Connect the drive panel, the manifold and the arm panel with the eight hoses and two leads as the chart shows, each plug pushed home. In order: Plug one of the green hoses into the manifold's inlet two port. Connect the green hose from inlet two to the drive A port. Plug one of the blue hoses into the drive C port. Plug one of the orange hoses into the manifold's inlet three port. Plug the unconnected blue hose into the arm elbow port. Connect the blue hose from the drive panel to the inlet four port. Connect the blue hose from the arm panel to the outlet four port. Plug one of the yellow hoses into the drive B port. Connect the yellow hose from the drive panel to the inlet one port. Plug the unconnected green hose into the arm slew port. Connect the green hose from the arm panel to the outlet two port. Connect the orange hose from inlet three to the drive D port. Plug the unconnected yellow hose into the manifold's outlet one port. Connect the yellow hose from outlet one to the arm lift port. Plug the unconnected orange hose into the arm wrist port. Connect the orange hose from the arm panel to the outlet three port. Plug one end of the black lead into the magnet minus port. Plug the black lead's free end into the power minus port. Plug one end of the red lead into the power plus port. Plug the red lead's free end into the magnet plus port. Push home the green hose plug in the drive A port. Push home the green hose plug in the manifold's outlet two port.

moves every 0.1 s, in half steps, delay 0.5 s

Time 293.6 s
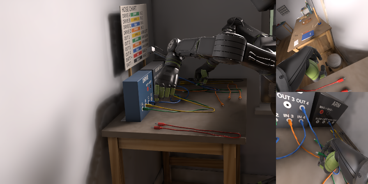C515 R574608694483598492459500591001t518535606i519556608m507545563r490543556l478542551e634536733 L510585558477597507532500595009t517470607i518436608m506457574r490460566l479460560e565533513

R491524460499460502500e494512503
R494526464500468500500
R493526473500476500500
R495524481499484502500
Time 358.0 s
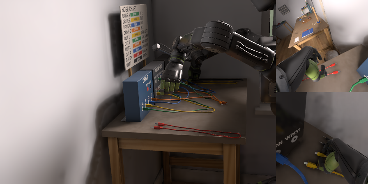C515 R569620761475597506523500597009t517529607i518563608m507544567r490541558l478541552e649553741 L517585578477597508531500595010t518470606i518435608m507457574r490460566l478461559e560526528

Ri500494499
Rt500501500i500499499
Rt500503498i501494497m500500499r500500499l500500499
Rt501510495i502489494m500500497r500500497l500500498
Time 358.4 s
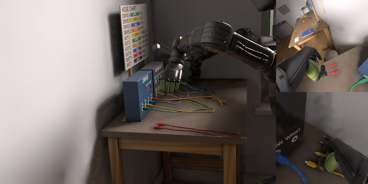C515 R569620761475597506523500597008t517531606i518563608m506544572r490540564l478540556e649553741 L516585578477597508531500595010t518470606i518435608m507457574r490460566l478461559e560526528

Rt501515491i503485491l501500497
Rt502515491i503486491m500500497r500500497
Rt502515492m500500497r500500497l501501497
Rm500500497r500500497
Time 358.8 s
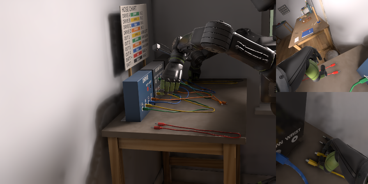C515 R569620761475597506523500597002t518533607i518558608m507543574r490540566l479539559e649553741 L516585578477597508531500595010t518470606i518435608m507457574r490460566l478461559e560526528

Ri503485491m500500497r500500497l500500498
Rt501515492m500500497r500500497l500500498
hold
Rm500500497r500501498l500501498
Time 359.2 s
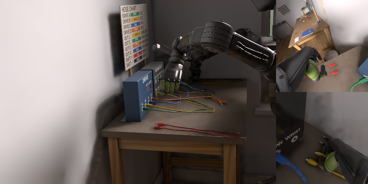C515 R569620761475597506523500597000t518534606i519556607m507543571r490540563l479539557e649553741 L516585578477597508531500595010t518470606i518435608m507457574r490460566l478461559e560526528

hold
hold
R501494498m500501498r499501499l500501499
R501488498
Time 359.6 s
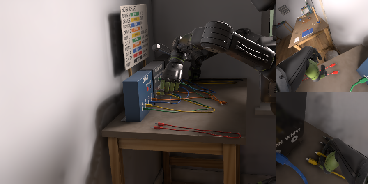C515 R569620761475597506523500597000t518535606i519556607m507544567r490540559l479540554e649553741 L516585578477597508531500595010t518470606i518435608m507457574r490460566l478461559e560526528

R501474494
R504462486r500501499
R505452468498502499500
R507444448498504499500
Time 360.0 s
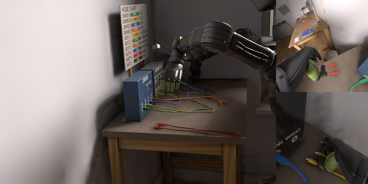C515 R569620761475597506523500597000t518535606i519556608m507544564r491541557l479541552e649553741 L516585578477597508531500595010t518470606i518435608m507457574r490460566l478461559e560526528

R507442432498504499500
R506446422498504499500
R502450418498504499500
R499456416498506499500
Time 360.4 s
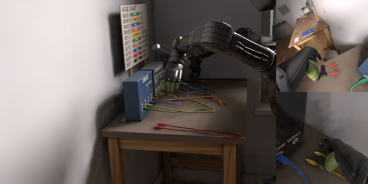C515 R569616760475597506523500597000t518535606i519556608m507545563r490542557l478541551e650552741 L516585578477597508531500595010t518470606i518435608m507457574r490460566l478461559e560526528

R491464413
R481474410497504498500
R475478409e432468474
R473480408498502499500e431454464
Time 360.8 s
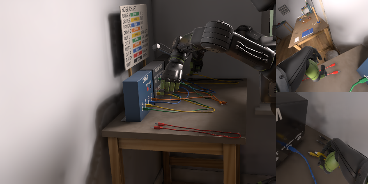C515 R571604747476597506525501597000t518535606i519556608m507545563r490542556l478541551e649548740 L517585578477597508531500595010t518470606i518435608m507457574r490460566l478461559e560526528

R473480408498502499500e431442452
R474480410498504499500e434446447
R474480410e437448442
R473480412498502499500e440452437
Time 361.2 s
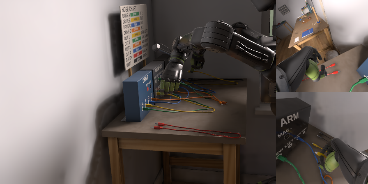C515 R569597728476597505529502596000t518535606i519556608m507545563r490542556l478541551e639543737 L516585578477597508531500595010t518470606i518435608m507457574r490460566l478461559e560526528

R468474416497502501500e444460434
R462470419497502501500e449458428
R453472421498504499500e447466425
R446476422498504499500e443486424
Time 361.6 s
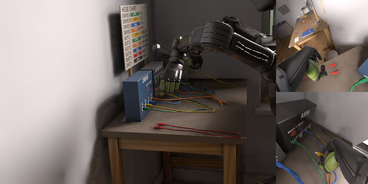C515 R563593708477597505531502595000t518535606i519556608m507545563r490542556l478541551e624532727 L516586578477597508531500595010t518470606i518435608m507457574r490460566l478461559e560526528

R441488419497502501500e441502423
R441500419497502501500
R446514426497502501500
R454526440497502501500
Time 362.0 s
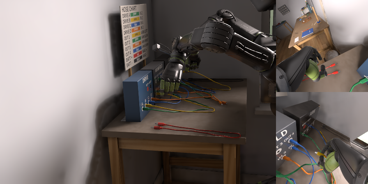C515 R556588690477597505533503595000t518535606i519556608m507545563r490542556l478541551e612522712 L516586577477597508531500595010t518470606i518435608m507457574r490460566l478461559e560526528

R466532459
R476530474499502502500
R487518487
R493508496
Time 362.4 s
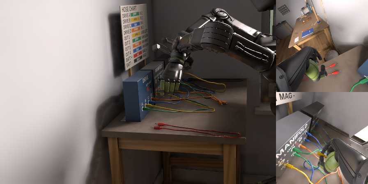C515 R543586672478598504535504594000t518535606i519556608m507545563r490542556l478541551e599521695 L516586577477597508531500595010t518470606i518435608m507457574r490460566l478461559e560526528

R497502501
hold
hold
hold
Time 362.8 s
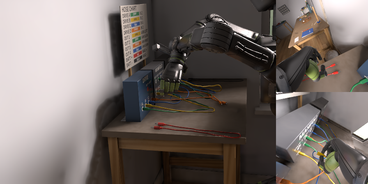C515 R535592662479598504537505593000t518535606i519556608m507545563r490542556l478541551e591527684 L516586577477597508531500595010t518470606i518435608m507457574r490460566l478461559e560526528

hold
hold
hold
R504498505
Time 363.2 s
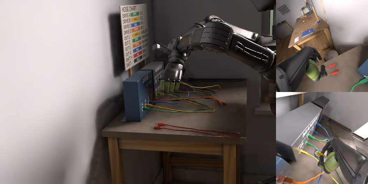C515 R534594661478598503537505593000t518535606i519556608m507545563r490542556l478541551e590529683 L516586577477597508531500595010t518470606i518435608m507457574r490460566l478461559e560526528

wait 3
R484496507501498498500
R469496514499498497500
R460498516498498499500
R458498517
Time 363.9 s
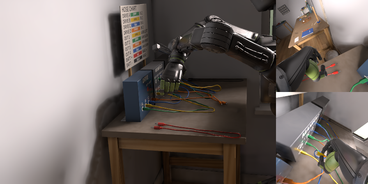C515 R534594662478598503537505593000t518535606i519556608m507545563r490542556l478541551e590528684 L516586577477597508531500595010t518470606i518435608m507457574r490460566l478461559e560526528

R467498513
R478498510
R484498507e491518495
R488498505e492520498
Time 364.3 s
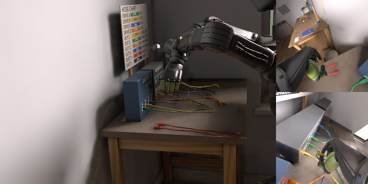C515 R529593663480598503536505593000t518535606i519556608m507545563r490542556l478541551e589530682 L516586577477597508531500595010t518470606i518435608m507457574r490460566l478461559e560526528

R492498505e493518500
R494498503e494514499
Re497508498
hold
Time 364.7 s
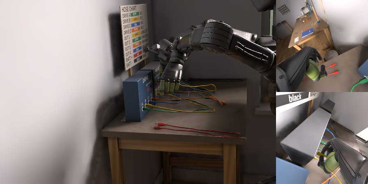C515 R522593666479598503536505593000t518535606i519556608m507545563r490542556l478541551e587533679 L516586577477597508531500595010t518470606i518435608m507457574r490460566l478461559e560526528

hold
hold
R496498502
R494498503e496512500
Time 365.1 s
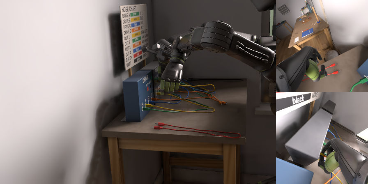C515 R520593666480598503536505593000t517535606i519556608m507545563r490542556l478541551e585537679 L517585577477597508531500595010t518470606i518435608m507457574r490460566l478461559e560526528

R492498505e494514499
R491498507e496514500
R491498504e495514497
R491498504e495514497
R494498503
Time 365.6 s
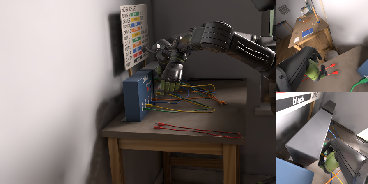C515 R520593666479598503536505593000t517535606i519556608m507545563r490542556l478541551e585537679 L516586577477597508531500595010t518470606i518435608m507457574r490460566l478461559e560526528

hold
hold
hold
R495498504e496510500
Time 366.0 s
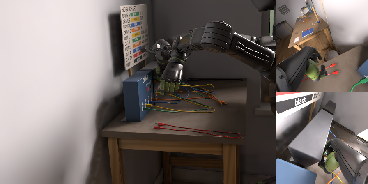C515 R519593667479598503536505593000t516535606i519556608m507545563r490542556l478541551e584540680 L516586577477597508531500595010t518470606i518435608m507457574r490460566l478461559e560526528

Re496514502
Rt504515492r500501499
R495498504
hold
hold
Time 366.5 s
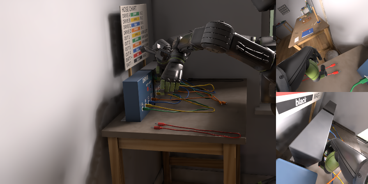C515 R518593667479598503536505593000t516535606i519556608m507545563r490542556l478541551e584541680 L517585577477597508531500595010t518470606i518435608m507457574r490460566l478461559e560526528

R502498501
R507498500
R507498500
hold
R506496501
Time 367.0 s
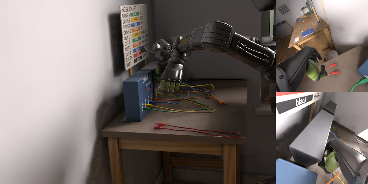C515 R518593667479598503536505593000t516535606i519556608m507545563r490543556l478541551e584543680 L517585577477597508531500595010t518470606i518435608m507457574r490460566l478461559e560526528

hold
Rt502512494i502488493
R504498500502500501500t501504498i501496498e501490494
R502498501501500503500t500499500i500501500e503486495
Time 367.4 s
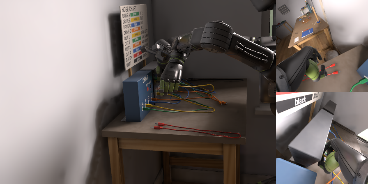C515 R519593667479598503536505593000t518535606i519556608m507545563r490543556l478541551e584542681 L516586577477597508531500595010t518470606i518435608m507457574r490460566l478461559e560526528

R500496500501500503500t499496501i497503500e503490495
Rt500495501i499504499e501492494
R502496501498500499500t500494500i499507499m500499505r500498504l500500503
R503492502499500497500t499498499i498506499m500499506r500499503l500499503
R506488501499500497500i499503500m500500506r500498507l501498506
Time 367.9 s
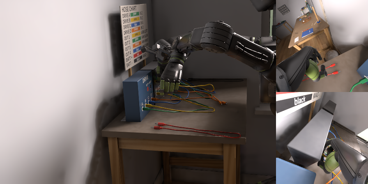C515 R519593667479598503536505593001t519535606i522556608m507545563r490543556l478541551e584541681 L516586577477597508531500595010t518470606i518435608m507457574r490460566l478461559e560526528

R509482501m499500506r500499504
R525474494500498500500t500501500m499500505l500500503
R545470487501496503500m500500504r500500502l500500502e522456518
R561470483501494503500r500500502l500500502e531442523
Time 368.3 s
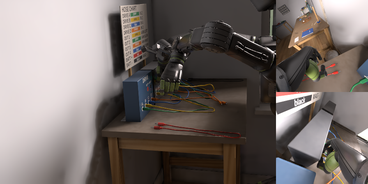C515 R519593667478598503536505593008t518529607i519561608m507544564r490542556l478541552e585539680 L516586577477597508531500595010t518470606i518435608m507457574r490460566l478461559e560526528

R568474480501494503500r500500502e534440518
R551482484r500500502e524458510
R533490492500498500500
R514494496
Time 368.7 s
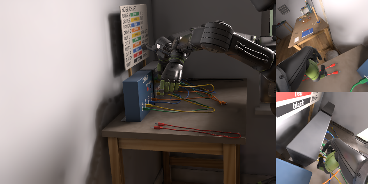C515 R521590666480598503535505594010t517529606i518564608m506543572r490540562l479540557e586537681 L516586577477597508531500595010t518470606i518435608m507457574r490460566l478461559e560526528

Rr500500501
hold
hold
hold
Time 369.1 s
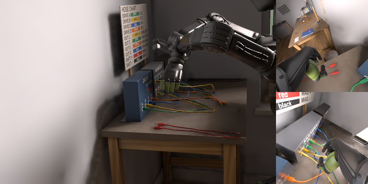C515 R534585662477597503531505595009t517530606i518564608m507544574r490540565l479539559e592525685 L517585577477597508531500595010t518470606i518435608m507457574r490460566l478461559e560526528

R510498518500502500500t500497500i499503500
R518498536500506500500
R531498562502510501500
R541500584502512501500e539482556
R547500597502514501500e552474558
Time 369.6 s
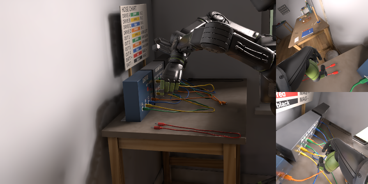C515 R535584661477597503531505595009t517530606i518564608m507544574r490540566l479540559e593524686 L516586577477597508531500595010t518470606i518435608m507457574r490460566l478461559e560526528

R549498601502516501500e552482561
R550498604503518502500e553494564
R549498606504518500500e555500565
R549500606504516500500e557504561
